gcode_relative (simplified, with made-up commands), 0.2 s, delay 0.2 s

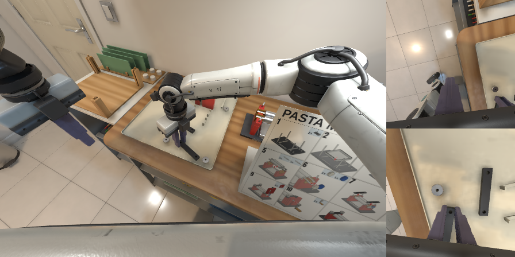R 436 46 18, 0 0 -100, 69 -72 0, 19. L 352 292 168, 0 -1 -100, 86 -50 0, 0. Base. Camera 144 -1 488, 61 -1 -80, -2 -100 0

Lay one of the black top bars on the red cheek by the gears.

T1 G91 G1 X0.0 Y0.1 Z7.9 A0.0 B0.0 C0.0 S0.0
